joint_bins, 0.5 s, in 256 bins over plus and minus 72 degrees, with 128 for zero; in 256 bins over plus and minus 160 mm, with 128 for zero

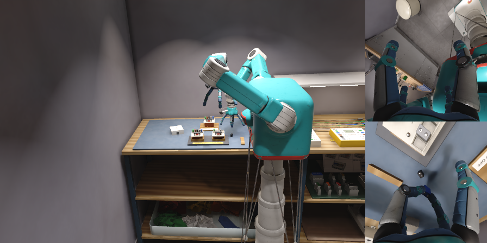R joints 36 117 -79 138 -103 44 -40, 193 -471 96, -1 1 -100, -20 -98 -1, 11, tips 0 -11 121, 76 0 122, 0 13 122, -78 0 121. L joints 125 27 -74 100 -50 115 9, 271 60 426, 1 50 -87, -1 -87 -50, 126, tips 0 73 123, 73 0 123, 0 -73 123, -73 0 123. Torso joints 536. Base. Camera 272 1370 864, 13 -92 -37, -99 -11 -7

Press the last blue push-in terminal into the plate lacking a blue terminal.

140 106 143 125 133 154 126 0 128 127 129 128 128 128 128 128 127 129 128 129 128 128 128 128 128 128 128 255 128 128 128 128 128 128 128 128 128 128 128 128 128 128 128 128
